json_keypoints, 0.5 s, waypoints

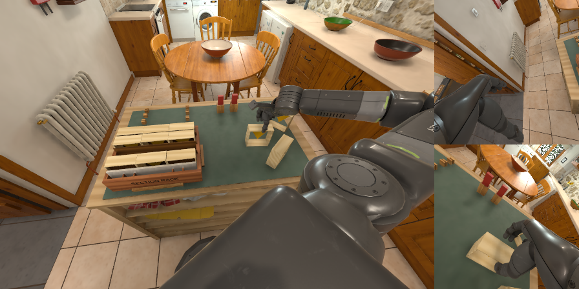R 328 -511 134, 1 -1 -100, 81 -58 1, 55, tips 15 12 125, 24 81 125, 6 82 125, -9 40 66, -22 39 59. L 457 428 531, 0 0 -100, -100 0 0, 96, tips 15 12 123, 21 -106 124, 4 -106 125, -13 -107 122, -28 -104 102. Base. Head -38 50. Camera 52 -48 601, 50 -39 -77, -61 -79 0
{"right": {"points": [326.8, -510.4, 254.3, 297.1, -489.5, 133.9, 358.1, -533.3, 134.7], "thumb": [15.3, 11.6, 124.5], "index": [23.7, 81.3, 125.3], "middle": [6.1, 82.1, 125.4], "ring": [-9.4, 39.9, 65.7], "little": [-21.6, 39.3, 59.3]}, "left": {"points": [457.1, 428.4, 651.3, 398.9, 427.9, 531.4, 514.9, 427.9, 531.2], "thumb": [15.0, 12.0, 123.1], "index": [21.1, -105.7, 124.2], "middle": [4.0, -106.2, 125.3], "ring": [-12.6, -106.9, 121.5], "little": [-28.1, -104.4, 102.2]}, "base": [0.0, 0.0, 0.000], "head": [-0.659, 0.876]}

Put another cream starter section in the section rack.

{"right": {"points": [326.9, -510.5, 241.9, 297.3, -489.7, 121.5, 358.5, -533.3, 122.4], "thumb": [15.4, 11.7, 124.5], "middle": [6.1, 82.2, 125.3], "ring": [-9.4, 40.0, 65.8], "little": [-21.2, 38.4, 59.5]}, "left": {"points": [456.8, 427.9, 651.4, 398.6, 427.7, 531.5, 514.6, 427.8, 531.3]}, "base": [0.3, 0.6, -0.001], "head": [-0.662, 0.875]}
